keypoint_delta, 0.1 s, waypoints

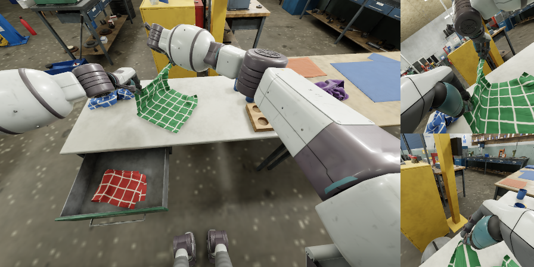R -168 433 810, -35 85 40, 80 5 60, 0, tips 22 55 153, 33 66 155, 6 61 155. L -308 434 538, -1 95 30, 1 30 -95, 0, tips 23 -53 153, 29 -68 156, 6 -62 154. Base. Camera 1444, 0 84 55, 100 0 0

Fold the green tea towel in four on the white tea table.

R542523475497496507505495512t503530486i496481491m501490494 L541522474500499506500495514t502471486i500528488m501509495 B500501500
